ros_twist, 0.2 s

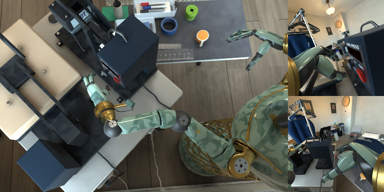R 293 -36 1349, 27 72 -64, 94 -35 0, 81, tips 13 -10 103, 18 89 104, 3 90 105. L 595 273 1186, 42 -50 -75, -89 -10 -44, 51, tips 13 -8 105, 18 -71 105, 3 -71 105. Camera 308 369 2015, 16 -19 -97, -75 -66 0

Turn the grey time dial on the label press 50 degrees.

right_twist: {linear: {x: 0.000, y: 0.000, z: 0.000}, angular: {x: 0.00, y: 0.00, z: 0.00}}
right_gripper: {position: 0.081}
right_thumb: {thumb_x: 0.000, thumb_y: 0.000, thumb_z: 0.000}
right_index: {index_x: 0.000, index_y: 0.000, index_z: 0.000}
right_middle: {middle_x: 0.000, middle_y: 0.000, middle_z: 0.000}
left_twist: {linear: {x: 0.004, y: -0.002, z: -0.005}, angular: {x: 0.00, y: 0.00, z: -0.04}}
left_gripper: {position: 0.045}
left_thumb: {thumb_x: -0.001, thumb_y: -0.023, thumb_z: 0.001}
left_index: {index_x: 0.000, index_y: 0.023, index_z: 0.000}
left_middle: {middle_x: 0.000, middle_y: 0.021, middle_z: 0.000}
